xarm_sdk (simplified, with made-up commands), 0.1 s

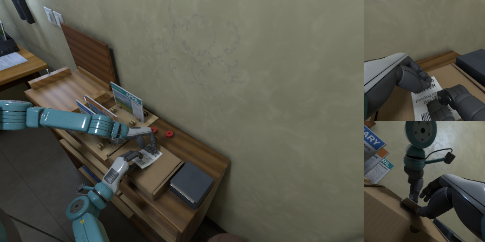R 515 -13 94, 82 17 -55, 55 7 83, 24, tips 14 26 124, 21 65 125, 4 65 125. L 599 -8 73, 12 -55 -83, -99 -12 -7, 0, tips 14 -39 124, 22 -48 125, 4 -46 123. Base. Camera 350 -372 700, 51 47 -72, 72 -70 6
right.set_servo_cartesian([514.9, -12.8, 94.3, 123.7, -2.0, 100.2])
right.set_gripper_position(212)
right.move_thumb(14.5, 26.3, 124.1)
right.move_index(21.5, 65.3, 125.2)
right.move_middle(4.1, 65.1, 125.3)
left.set_servo_cartesian([599.4, -7.9, 72.9, -175.1, -34.1, -86.0])
left.set_gripper_position(0)
left.move_thumb(13.9, -38.9, 123.7)
left.move_index(21.7, -48.2, 124.9)
left.move_middle(4.5, -46.2, 122.5)
base.move(0.0, 0.0, 0.0)

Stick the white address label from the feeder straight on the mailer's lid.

right.set_servo_cartesian([513.8, -12.7, 94.3, 123.8, -2.0, 100.2])
right.set_gripper_position(195)
right.move_thumb(15.5, 28.3, 124.1)
right.move_index(21.4, 65.4, 125.2)
right.move_middle(4.1, 65.2, 125.3)
left.set_servo_cartesian([599.6, -6.0, 67.9, -175.3, -33.8, -85.8])
left.move_thumb(13.8, -43.5, 122.2)
left.move_index(22.2, -50.8, 125.1)
left.move_middle(4.2, -49.2, 124.8)
base.move(0.2, 0.0, 0.0)
